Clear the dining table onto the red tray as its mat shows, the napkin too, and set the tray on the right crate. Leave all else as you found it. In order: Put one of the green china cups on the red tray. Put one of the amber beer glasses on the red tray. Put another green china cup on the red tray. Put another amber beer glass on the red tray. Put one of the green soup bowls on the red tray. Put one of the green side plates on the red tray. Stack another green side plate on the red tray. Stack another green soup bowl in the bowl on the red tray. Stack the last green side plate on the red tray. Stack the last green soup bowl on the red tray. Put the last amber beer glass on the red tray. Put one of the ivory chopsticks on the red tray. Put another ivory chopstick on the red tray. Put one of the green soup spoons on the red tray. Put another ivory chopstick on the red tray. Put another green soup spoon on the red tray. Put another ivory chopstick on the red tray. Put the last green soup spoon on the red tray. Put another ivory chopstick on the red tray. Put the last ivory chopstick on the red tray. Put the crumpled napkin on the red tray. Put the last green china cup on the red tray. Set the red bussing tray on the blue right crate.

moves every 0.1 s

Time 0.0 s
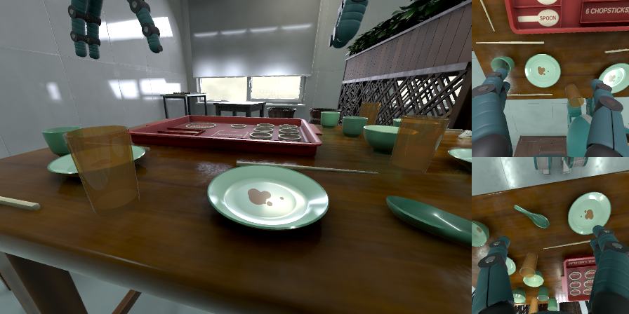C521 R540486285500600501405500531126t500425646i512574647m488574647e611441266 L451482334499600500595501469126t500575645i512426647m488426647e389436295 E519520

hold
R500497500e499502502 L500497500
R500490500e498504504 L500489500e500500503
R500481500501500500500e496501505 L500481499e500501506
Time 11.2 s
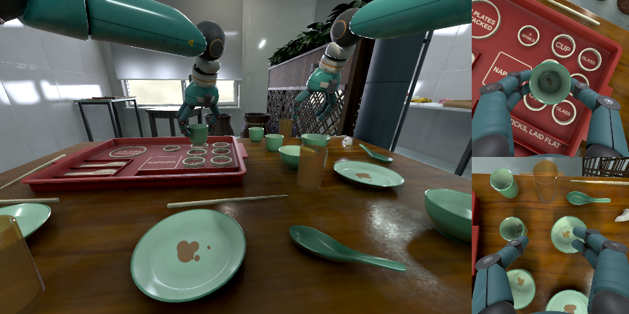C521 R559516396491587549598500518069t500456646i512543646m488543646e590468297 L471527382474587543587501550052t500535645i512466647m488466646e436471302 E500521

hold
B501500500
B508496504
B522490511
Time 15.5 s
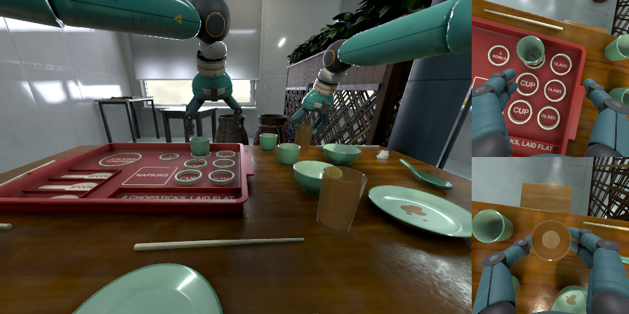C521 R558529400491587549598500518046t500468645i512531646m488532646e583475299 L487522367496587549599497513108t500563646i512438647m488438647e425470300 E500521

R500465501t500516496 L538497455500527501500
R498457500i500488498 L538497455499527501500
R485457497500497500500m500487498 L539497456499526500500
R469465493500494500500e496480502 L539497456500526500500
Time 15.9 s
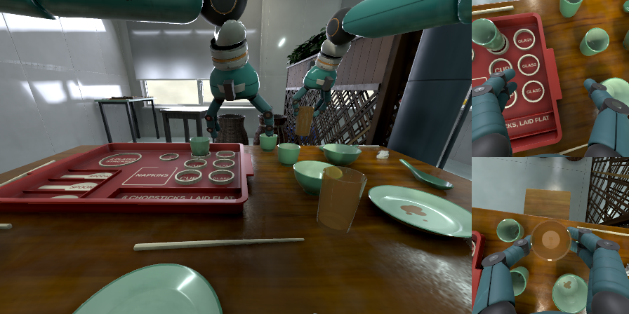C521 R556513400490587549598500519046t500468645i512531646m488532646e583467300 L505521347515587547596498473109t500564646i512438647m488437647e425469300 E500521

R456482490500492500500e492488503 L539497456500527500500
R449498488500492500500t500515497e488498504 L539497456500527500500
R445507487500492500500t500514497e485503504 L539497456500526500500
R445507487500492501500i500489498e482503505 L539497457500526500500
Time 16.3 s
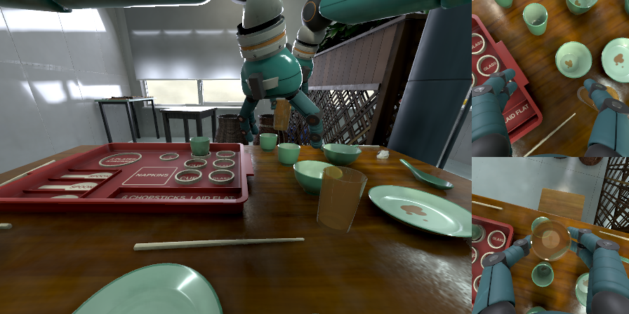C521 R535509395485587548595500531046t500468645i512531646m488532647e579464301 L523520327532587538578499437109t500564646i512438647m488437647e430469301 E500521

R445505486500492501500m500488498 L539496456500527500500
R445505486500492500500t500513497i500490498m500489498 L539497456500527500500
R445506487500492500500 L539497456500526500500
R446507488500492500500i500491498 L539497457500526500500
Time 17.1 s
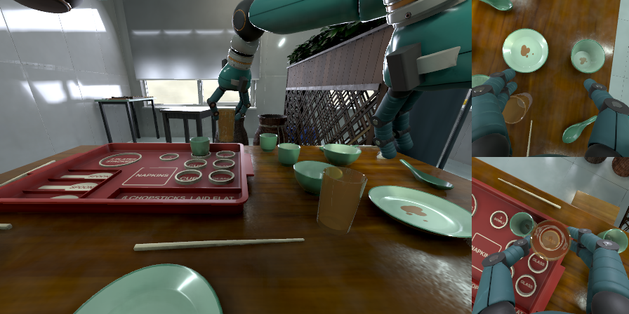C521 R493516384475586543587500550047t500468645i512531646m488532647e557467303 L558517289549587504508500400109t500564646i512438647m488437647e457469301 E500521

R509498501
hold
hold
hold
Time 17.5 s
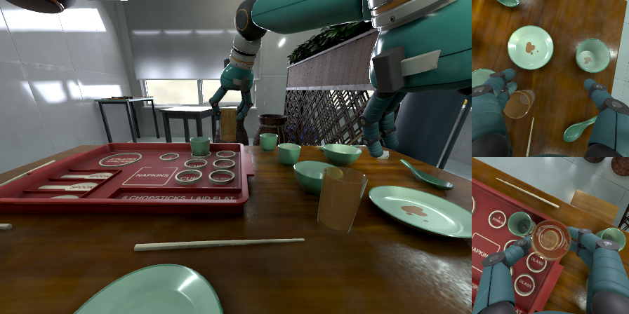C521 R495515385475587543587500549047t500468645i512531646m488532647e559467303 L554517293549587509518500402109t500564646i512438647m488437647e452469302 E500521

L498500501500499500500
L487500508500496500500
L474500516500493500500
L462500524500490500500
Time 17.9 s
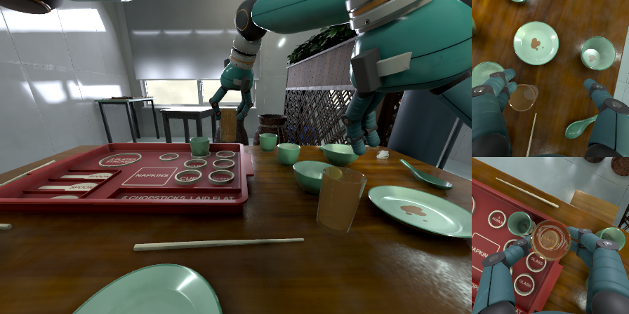C521 R495515385475587543587500549047t500468645i512531646m488532647e559467303 L548517297548587511523500403109t500564646i512438647m488437647e447469302 E500521

R499500500 L454500529500488500500
R496505499 L450500531500487500500
R493509498 L450500531500487500500
R495506499 L450500530500487500500
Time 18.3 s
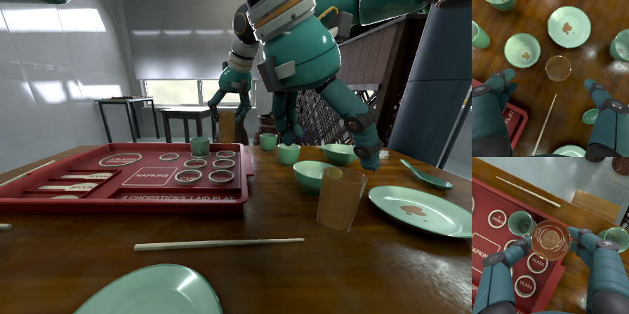C521 R493517384475587543587501549047t500468645i512531646m488532647e558468303 L527517310546587520541500409109t500564646i512438647m488437647e426469300 E500521

R498501500 L450500530500487501500
L451500531500487501500
L451500531500487500500
L451500531500486500500
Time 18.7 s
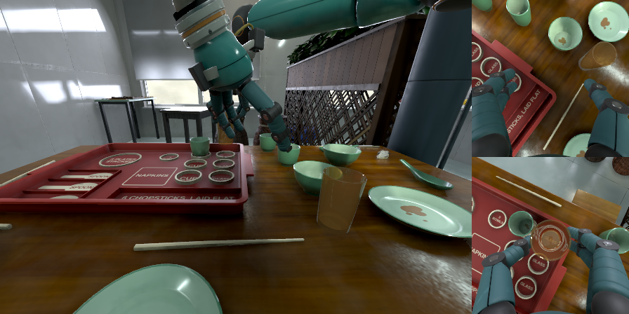C521 R493518384475587543587500549047t500468645i512531646m488532647e557468303 L505517323541587529559500419109t500564646i512438647m488437647e408468294 E500521

L451500531500486500500e468493483
L451500530500487500500e472492483
L453500529500488500500
L462500524500490500500
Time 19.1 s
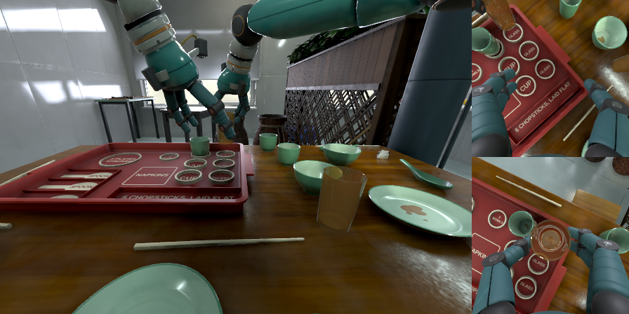C521 R493518384475587543587500549047t500468645i512531646m488532647e557468303 L483517337534587536574499432109t500564646i512438647m488437647e395466286 E500521

L472499518500492501500
L485500509
hold
hold
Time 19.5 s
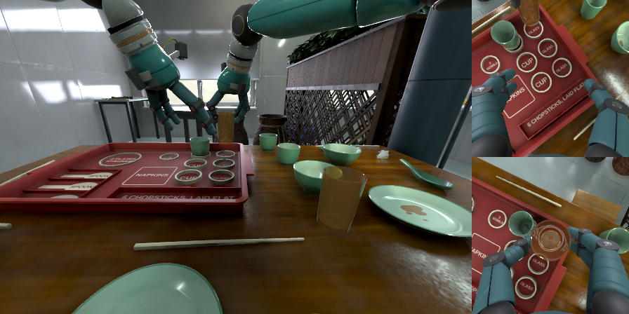C521 R493518384475587543587500549047t500468645i512531646m488532647e557468303 L475517341531587538578500438109t500564646i512438647m488437647e391465284 E500521

hold
hold
R500509499
R500518498
R499522498
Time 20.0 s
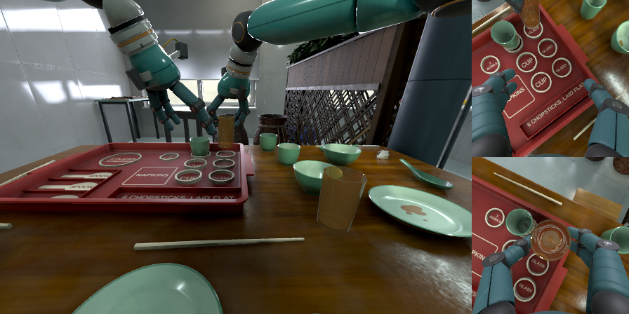C521 R493521384475587543587500549047t500468645i512531646m488532647e557470303 L475517341531587538578500438109t500564646i512438647m488437647e392465284 E500521

R499520499
R500515500
R501511500
hold
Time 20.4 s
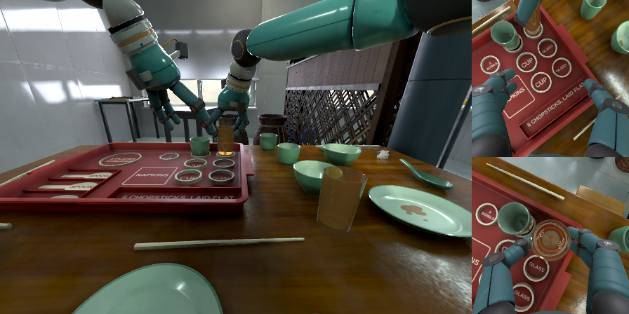C521 R492529384475587543587500549047t500468645i512531646m488532647e557474303 L475517341531587538578500438109t500564646i512438647m488437647e392465284 E500521

hold
hold
Rt500509498i500493499m500492498 Lt500495500i500504500m500503500
Rt500503500i500498500m500497500 Lt500487500i500512500m500511500
R500499500t500499500i500501500m500501500 Li500512500
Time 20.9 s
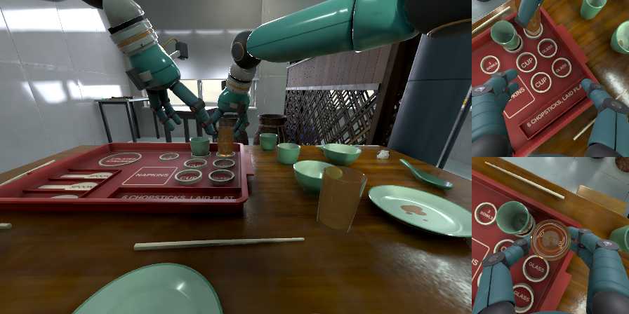C521 R493529384475587543587500549048t500467646i512531647m488532647e557474303 L475517341531587538578500438095t500556646i512445647m488443647e392465284 E500521

R500496500t500498500i500502500m500502500 Li500512500m500511500
R500485500t500497500i500503500m500504500 Lt500496500i500505500m500504500
R501474498500498500500t500496500i500504500m500504500 Lt500497500i500504500m500504500
R510475485500490500500t500489500i500511500m500510500 Lt500496500m500504500
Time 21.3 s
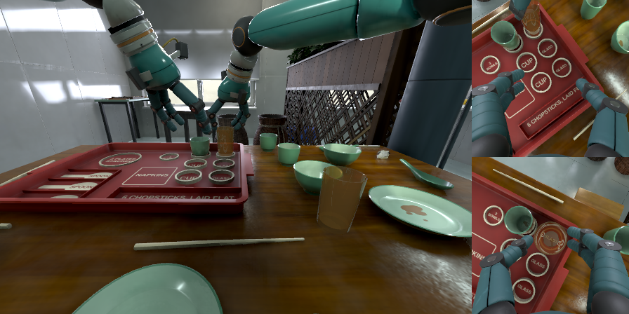C521 R493521383474587543586500552055t500463646i512535647m488536647e558472303 L475517341531587538578500438082t500550646i512452647m488450647e392465284 E500521

R521483470500482500500 Lt500500499i500502500
R529491459500476500500t500493500e563498492 Lt500498500
R532496452499472500500t500498500i500503500e563500486 Lt500499500i500503500m500502500
R534500449499470500500e560503481 Lt500490500i500509500m500508500
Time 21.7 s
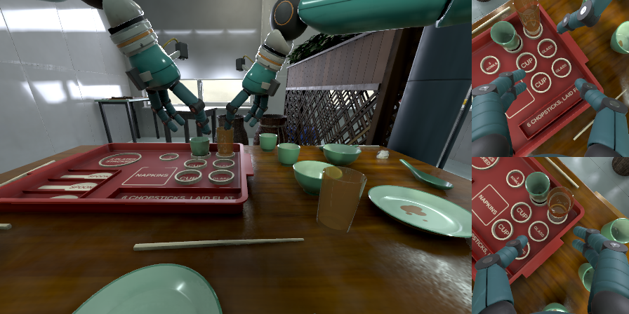C521 R505517364460586531561499579072t500455646i512544647m488544647e583470300 L475517341531587538578500437077t500548646i512455647m488454647e392465284 E500521

R534500449499470500500e554503478 L502501501t500498500i500502500m500502500
R533500449499471500500 L512502506500499500500t500501500i500498500m500499500
R533499449498471500500 L525503512t500504500
R534500450498470500500 L537506517500499500500
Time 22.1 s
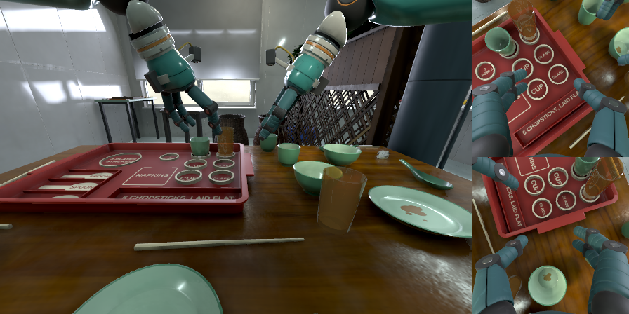C521 R520517342451587511522499598072t500455646i512544647m488544647e605471290 L483518345531587539579500438075t500547646i512455647m488455647e397467288 E500521

R533499450499470500500 L546507520500498500500
R533499450499470500500 L550507522
R532499450499470500500 L550507523501499500500
R530499453499472500500 L549507523501498500500
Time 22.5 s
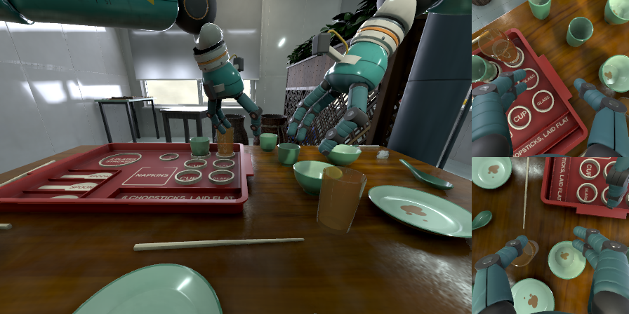C521 R534516320451587490478499598072t500455646i512544647m488544647e618471279 L504522355530587539580500440076t500547646i512454647m488454647e417470298 E500521

R526499459499476500500e518493480 L549508522
R518500472499484500500e511493487 L550508522501498500500
R509501486499491500500 L549507522
R504501494 L546507521501499499500
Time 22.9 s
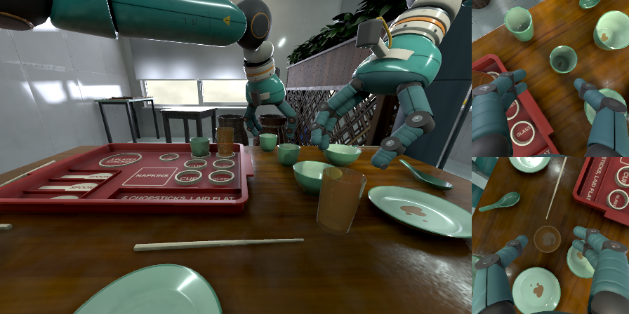C521 R541516309455587480458499591072t500455646i512544647m488544647e624469272 L526525365528587540581500442076t500547646i512454647m488454647e443473302 E500521

R502500498499499500500 L540506519501499499500
L526504512
L513501507501499500500
L505500504
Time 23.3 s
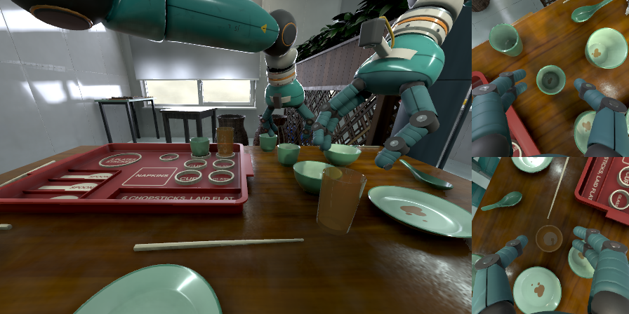C521 R541516309455587479458500591072t500455646i512544647m488544647e624469272 L536527370528587541582500443076t500547646i512454647m488454647e460473300 E500521

L503501502
R500500500
L500500500
hold
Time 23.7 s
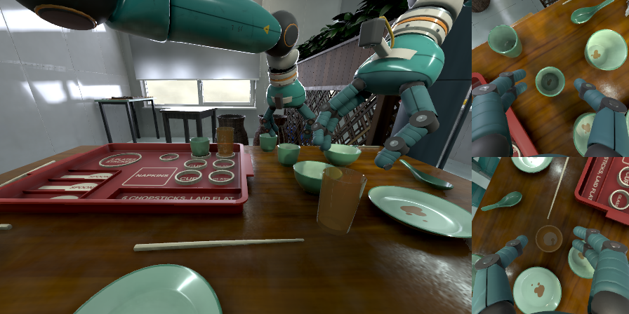C521 R541516309455587479458500591072t500455646i512544647m488544647e624469272 L536527370528587541582500443076t500547646i512454647m488454647e461473300 E500521

hold
R500509499 L500510500
R500518498 L501519500
R500522498 L501523500
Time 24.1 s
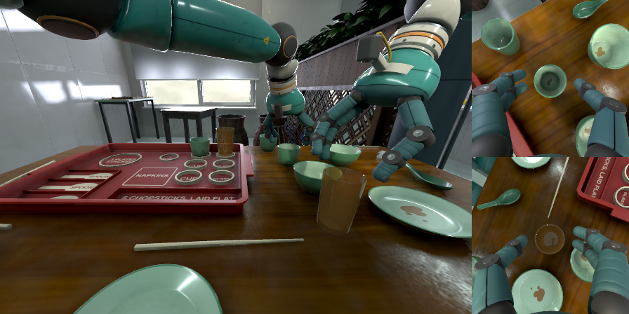C521 R541521308455587479458500591072t500455646i512544647m488544647e624470272 L537532370528587541582500443076t500547646i512454647m488454647e462475299 E500521

R500519499 L500521501
R500516499 L499517501
R500511500 L500512500
R500506500
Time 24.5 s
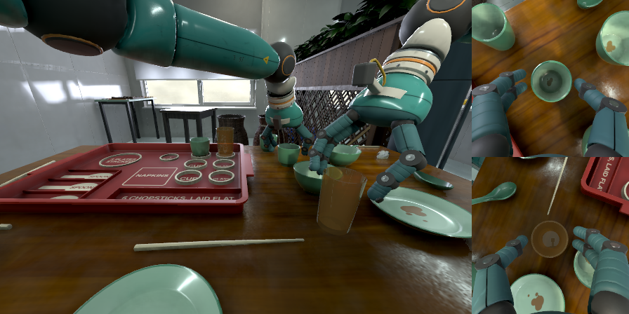C521 R541528308455587479458500591072t500455646i512544647m488544647e624474272 L537539370528587541582500443076t500547646i512454647m488454647e463479298 E500521

L500502500
L500500500
hold
Rt500504500i500496500m500496500 Lt500496500i500504500m500504500
Rt500512500i500488500m500488500 L500500500t500488500i500512500m500511500
R500501500 L500501500t500488500i500512500m500511500
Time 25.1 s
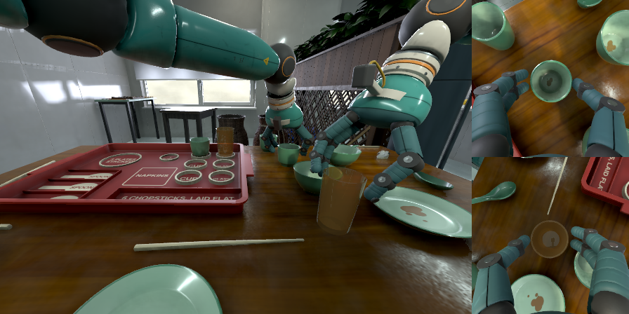C521 R541528308455587479458500591059t500461646i512538647m488538647e624474272 L537539370528587541582500443063t500541646i512460647m488460647e463479298 E500521

Rt500507500i500494500m500494500 Lt500494500i500506500m500506500
R500502500t500509498i500493499m500493499 L500502500t500492499i500506499m500506499
Rt500520495i500485497m500485497 Lt500480495i500515497m500515497
R501500500t500530490i500477494m500477494 L500500500t500468489i500526494m500524494
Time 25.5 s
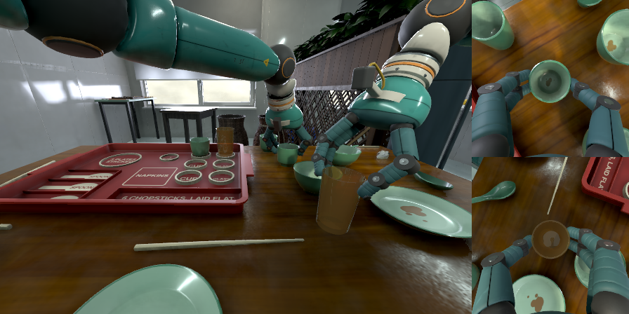C521 R541528308455587479458500591047t500468645i512532646m488532646e624474272 L537539370528587541582500443052t500535645i512464646m488466646e463480298 E500521

R501491501t500527491i500479494m500479494 L500490500t500469489i500526493
R500482501m500478494 L498477500t500470490i500527493m500523494
R499485500t500522493i500481495m500481495 L491464499t500473492i500525494m500521495
R500494499t500520494i500483496m500482496 L480460498500499500500t500476493i500523495m500519496
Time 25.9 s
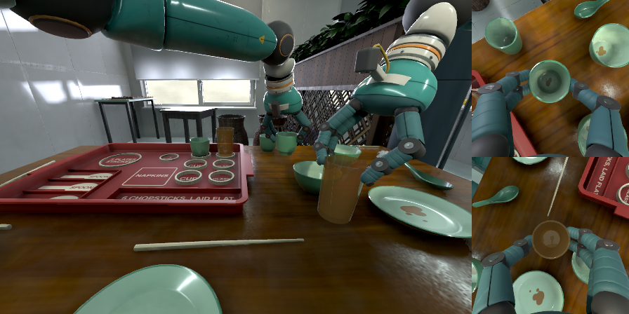C521 R541523308455587479458500591046t500468645i512532646m488532646e624472272 L534528370528586542582501443051t500534645i512464646m488467646e460475300 E500521

Rt500519495i500484496m500484496 L461471497500498500500t500477494i500522495m500518496
Rt500518496i500485497m500484497 L445485496499498500500t500478495i500521496m500517497
Rt500517496i500486497m500485497 L437493496499498500500t500479495
L437492495i500520496m500516497
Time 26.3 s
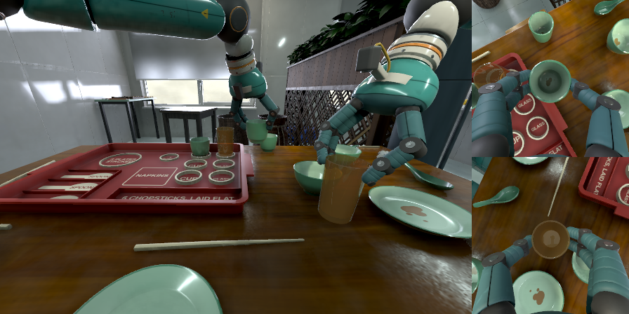C521 R542523308455587479458500591047t500468645i512531646m488532646e625472271 L510521368527586542584500446052t500535645i512465646m488467646e436470302 E500521

Rt500517496i500487497m500486497 L437493495500498500500t500479495i500519497m500515497
L438492495499498500500t500480495i500518497m500514497
Rt500516496 L438493495499498500500
L440496496500498500500t500481495i500517496m500513497
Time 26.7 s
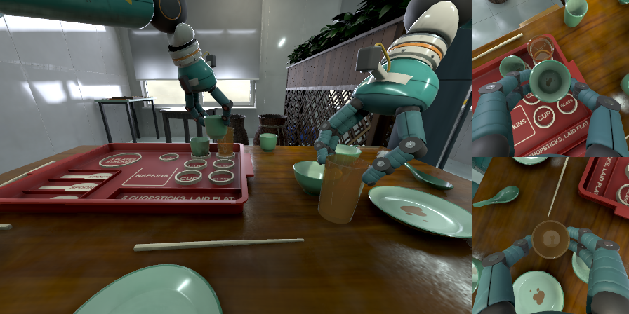C521 R541523308455587479458500591047t500468645i512531646m488532646e624472271 L483518365526586543586500448052t500535645i512465647m488467646e411469296 E500521

L451511497500498500500t500481496i500517497
L466525498t500482496
L483524498
L495513500
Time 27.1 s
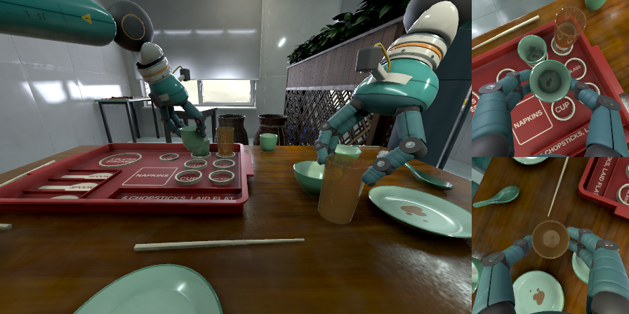C521 R542523308455587479458500591047t500468645i512531646m488532646e625472271 L470526364526586543586500449052t500535645i512465647m488467646e400472290 E500521

R500499500 L500506500
L501503500
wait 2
L500500500
hold
L500501500
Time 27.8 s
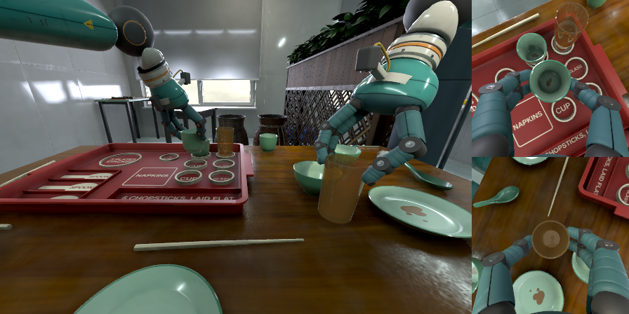C521 R541523308455587479458500591047t500468645i512531646m488532646e624472271 L470527364525587543586500449052t500535645i512465647m488467646e400473290 E500521

L500509499500500499500
L500518498500499498500
L500521498
L500519499500500499500
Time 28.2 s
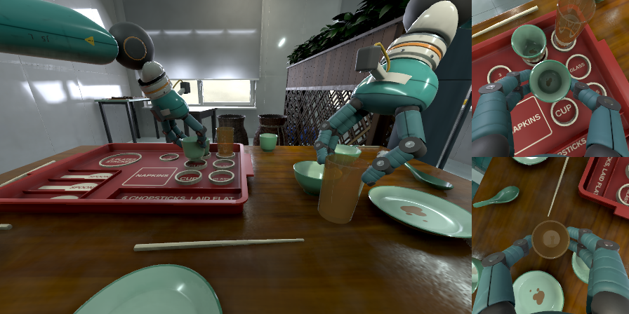C521 R541523308455587479458500591047t500468645i512531646m488532646e624472271 L470533364527586543587498450052t500535645i512465647m488467646e400476289 E500521

L499515500
L499511500
hold
L500502500
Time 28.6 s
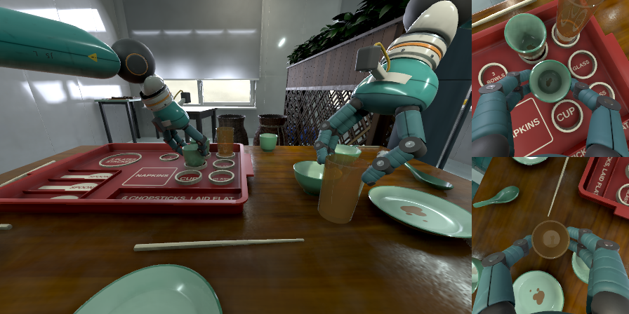C521 R541523308455587479458500591047t500468645i512531646m488532646e624472271 L470538364527586543587498450052t500535645i512465647m488467646e400479289 E500521

hold
hold
R499485501 Lt500486498i500512498m500509499
R496471505500502500500 L500500500t500495500i500504500m500503500
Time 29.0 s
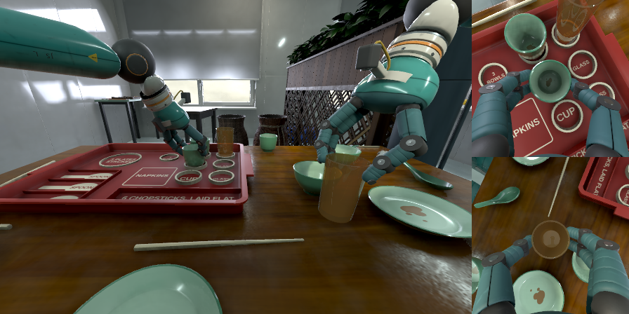C521 R541521308455587479458500591047t500468645i512531646m488532646e624471272 L470538364527586543587498450052t500535645i512465647m488467646e400479289 E500521

R486467517500510500500 Lt500501500i500499500m500499500
R476473529500519500500e486490517 L500497500t500502500i500498500m500498500
R468487537500525500500e480495522 L500485500t500503500i500497500m500497500
R464500541500527500500e477502524 L497473500t500504500i500496500m500496500
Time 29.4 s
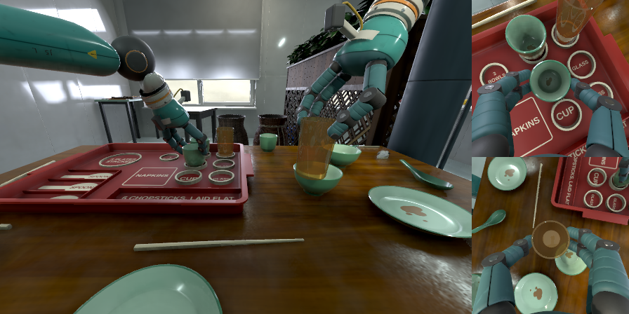C521 R532510320451587490482500598047t500468645i512531646m488532646e618467278 L470536364527586543587498450057t500538646i512463647m488465647e400477289 E500521

R462506542501527500500e473504525 L480474499500496500500t500511500i500489500m500489500e486482493
R462507543501527500500e469504525 L463482498500492500500t500509500i500491500e477483486
R461506543501528500500e466502525 L460489499500492500500i500494500
R461508543501528500500e462503525 L467498498499494500500
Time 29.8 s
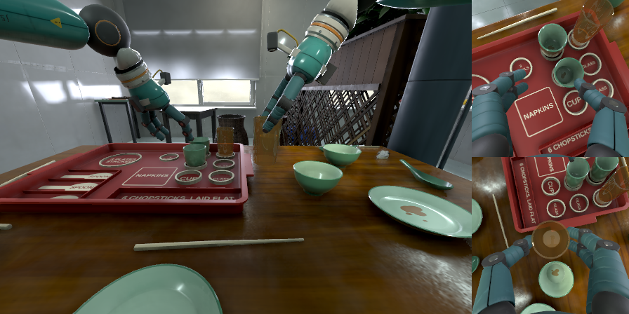C521 R515513339452587511523501597047t500468645i512531646m488532646e605469290 L458527363523586546591498458076t500547646i512454647m488455647e392471284 E500521

R462507544501527500500e458501523 L481499499500496500500
R463507543501527500500e454500521 L493499500
R465506540501526500500e453500518
R469506535501522500500e456500514
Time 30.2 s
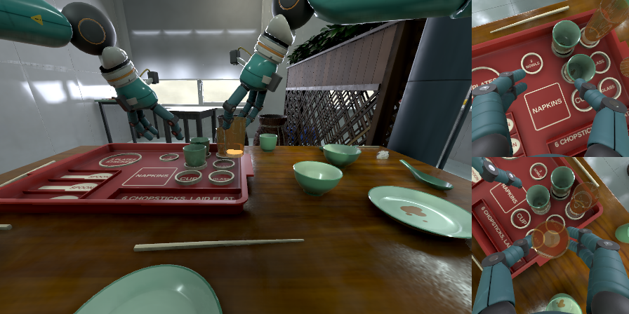C521 R499516357460587529559501581047t500468645i512531646m488532646e585469299 L452527363521586546592498461077t500548646i512454647m488454647e389470282 E500521

R479503524501515500500
R489502512501508500500
R496501505501504500500
L501500500
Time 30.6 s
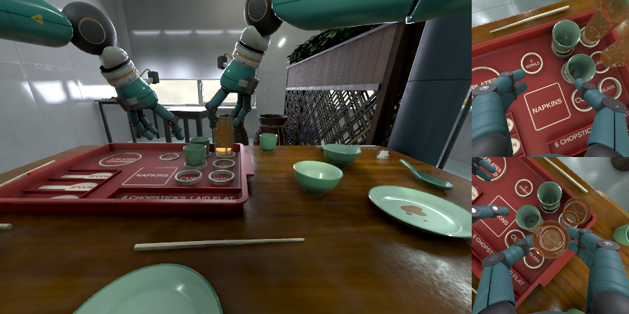C521 R493516364465587535571500571047t500468645i512531646m488532646e575469302 L453527363521586546592498461077t500548646i512454647m488454647e389470282 E500521

R500500501
hold
R500500500
hold
R500501500
R501509500499500499500
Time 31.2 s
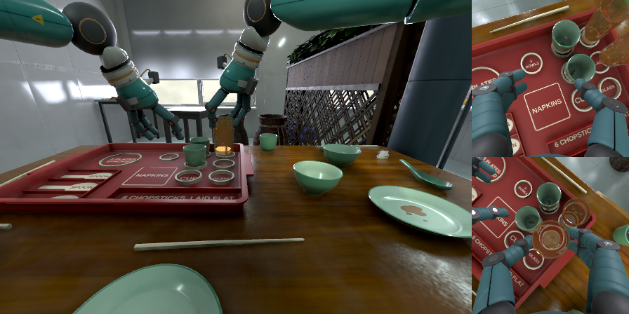C521 R492517365465587535571500570047t500468645i512531646m488532646e575469302 L453527363521586546592498461077t500548646i512454647m488454647e389470282 E500521

R501517499498500499500
R501519499498500499500
R501518500
R500514500
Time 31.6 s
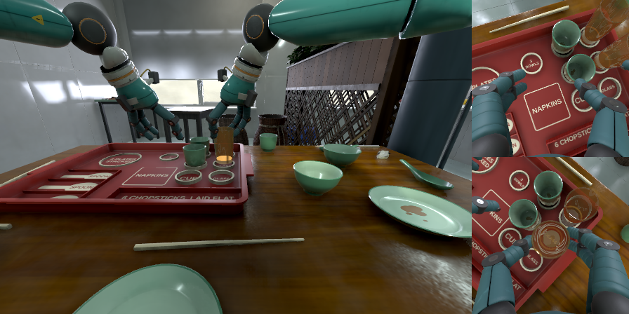C521 R493524365466588533571501570047t500468645i512531646m488532646e574473302 L453527363521586546592498461077t500548646i512454647m488454647e389470282 E500521

R500511499
hold
R500501500
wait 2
Rt500512497i500490498m500490498 Lt500495500i500504500m500504500
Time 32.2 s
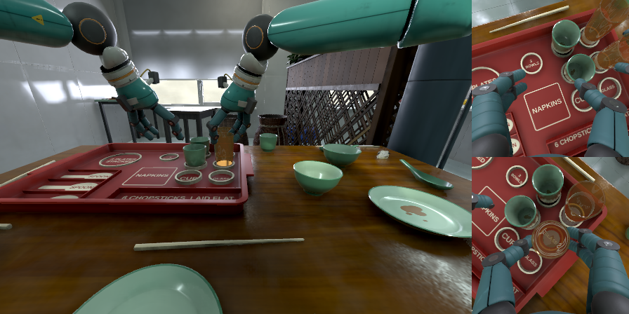C521 R493527365466588533571501570047t500468645i512531646m488532646e574475301 L453527363521586546592498461077t500548646i512454647m488454647e389470282 E500521

R500500500t500504499i500497499m500496499 Lt500488500i500511500m500512500
R500499500t500499500i500501500m500501500 Lt500488500i500511500m500512500
R500497500t500498500i500502500m500502500 Lt500489500i500512500m500512500
R500486500t500497500i500503500m500503500 Lt500488500i500512500m500512500
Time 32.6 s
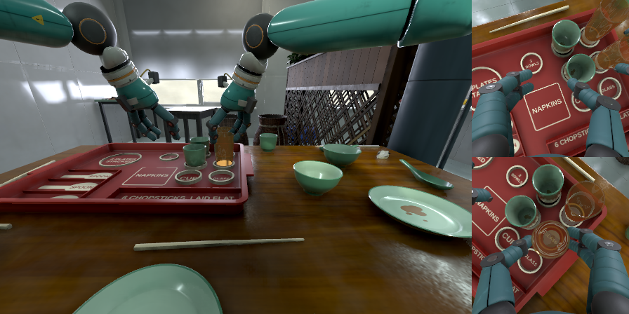C521 R493526364466588533571501570051t500465645i512533646m488534647e574474301 L453527363521586546592498461052t500535646i512466647m488467647e389470282 E500521

R503476498500499500500t500496500i500504500m500504500 Lt500488500i500512500m500512500
R516483484500490500500t500488500i500512500m500512500e525489496 Lt500495500i500505500m500504500
R530496470500481500500t500481500i500519500m500519500 L501499499t500490497i500508498m500508498
R539503462500476500500t500476500i500525500m500525500 L510493496497498498500t500496500i500504500m500503500
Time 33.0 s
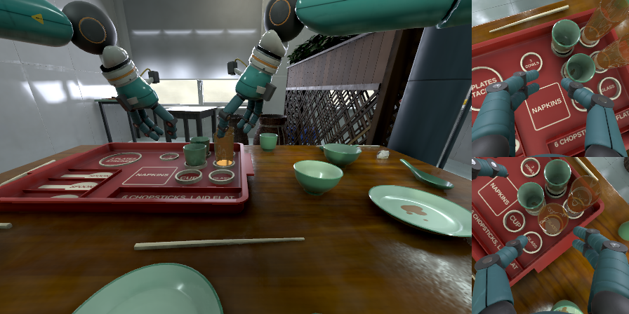C521 R502520356461588527557500582079t500451646i512547647m488547647e584471299 L453526362521586546592498461031t500524645i512476646m488476646e389470282 E500521

R540503459500474501500t500481500i500520500 L521487491494495496500t500491497i500507498m500507498
R541504458499473501500 L537492484490490493500t500481493i500515495m500515496
R541503458499472500500 L550498479486487490500t500497500i500503500m500502500
R541503458499472500500m500502500 L555502476485486488500t500492498i500508499m500507499
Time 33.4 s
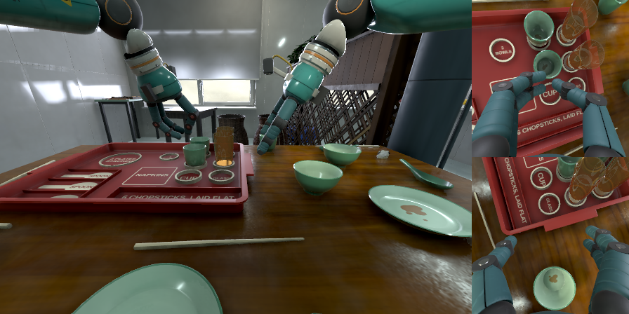C521 R519521337453588510519500598109t500436646i512563647m488562647e605472289 L471524355526590535596481478010t500512642i512485644m488485644e396470287 E500521

R541503458499473501500 L555502476486486488500t500511505i500493503m500493503
R540504458499473501500 L555502476487486487500t500509503
R540504458500473500500e529493472 L554502476489486485500
R540503459500473500500 L554503475490486484500e520512508
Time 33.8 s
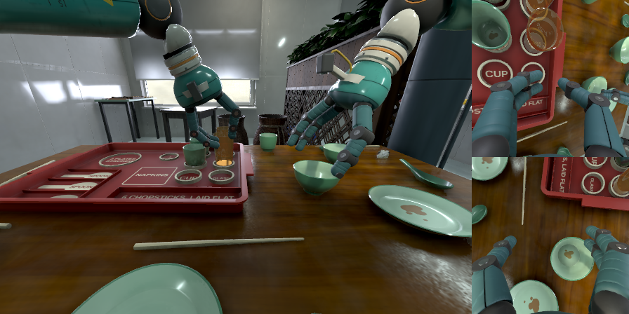C521 R537523319452587491479499598110t500436646i512563647m488563647e620471277 L495525344539589526591459504024t500521645i512480646m488480647e407475293 E500521

R540502459499473501500 L554502475490486484500
R539503459498473501500 L554502476492486483500
R537504461499474500500 L552503476493486483500
R530502469499479500500 L542502480495488486500
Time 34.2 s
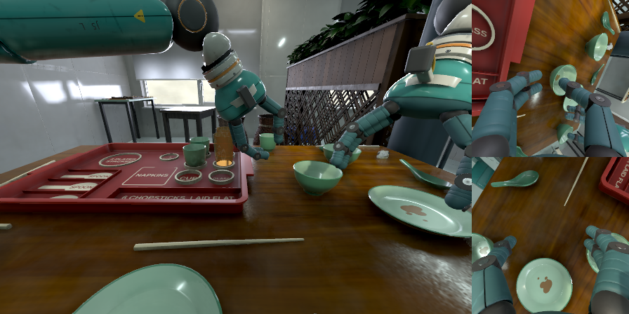C521 R554524301459587473444499583110t500436646i512563647m488563647e629468265 L519526334554580526575440527026t500522645i512479646m488479647e416483296 E500521

R522501477499485500500 L530501486497492490500
R512501488500492500500 L516501493498496494500
R504500496 L505501498
R500500500
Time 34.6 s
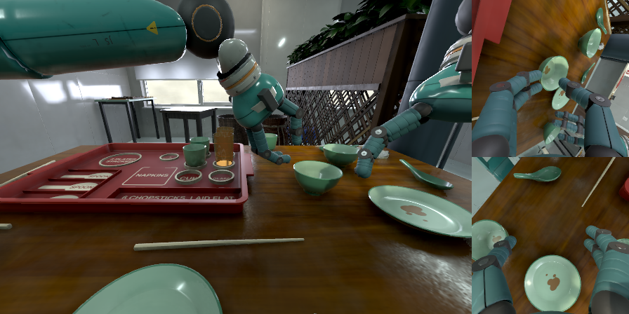C521 R558524297461587468436499576110t500436646i512563647m488563647e632466261 L525526331558577527569436533026t500522645i512479646m488479647e420487296 E500521

hold
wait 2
B499500495
B495500482
B491500465
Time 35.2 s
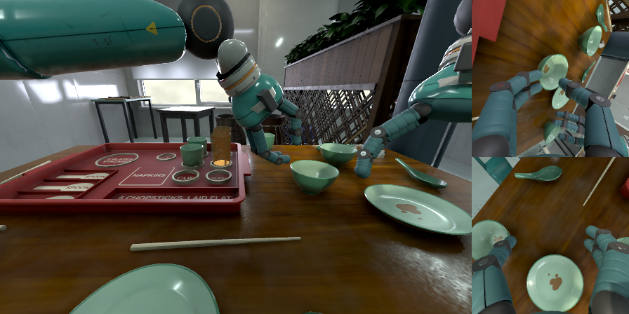C521 R558524297462587468436500577110t500436646i512563647m488563647e632466261 L525526331558577527569436533026t500522645i512479646m488479647e420487295 E500521

R500500498500500500500 B487500450
B484500442
R500500500 B484500441
B486500447
